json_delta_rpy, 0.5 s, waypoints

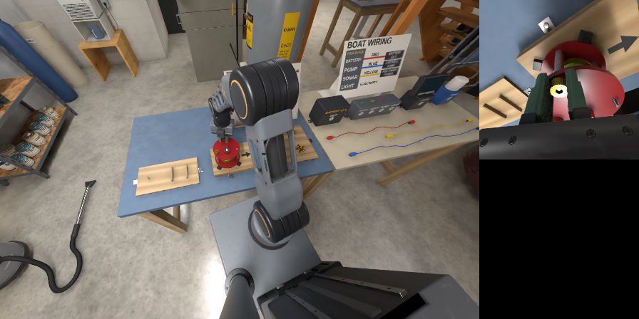R 481 26 951, 0 0 -100, -52 -85 0, 19. Base. Head -22 58. Camera 4 140 1536, 49 -20 -85, -37 -93 0

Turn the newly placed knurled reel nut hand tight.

{"arm": {"position": {"x": 0.0, "y": 0.8, "z": -0.2}, "rotation": {"roll": 0.0, "pitch": 0.0, "yaw": -67.8}, "grip": 0.00}}
